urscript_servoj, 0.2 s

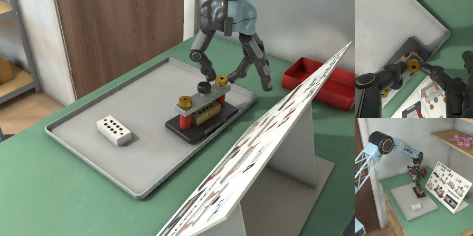R joints 2 48 6 80 -6 52 -6, 849 23 109, 0 0 -100, 98 21 0, 24, tips 0 -25 176, 30 97 175, 0 22 178, -30 96 176. Torso joints 517. Camera 968 -665 538, -24 74 -63, 95 31 0
servoj([0.0388, 0.8458, 0.1116, 1.3958, -0.1105, 0.9078, -0.1102])
rq_move(215)
set_thumb([0.000, -0.025, 0.176])
set_index([0.030, 0.097, 0.175])
set_middle([0.000, 0.022, 0.178])
set_ring([-0.030, 0.096, 0.176])
set_torso([0.517])

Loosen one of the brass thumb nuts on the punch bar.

servoj([-0.0246, 0.8397, 0.0106, 1.3950, -0.0192, 0.9096, 0.2326])
rq_move(211)
set_thumb([0.000, -0.027, 0.176])
set_middle([0.000, 0.023, 0.178])
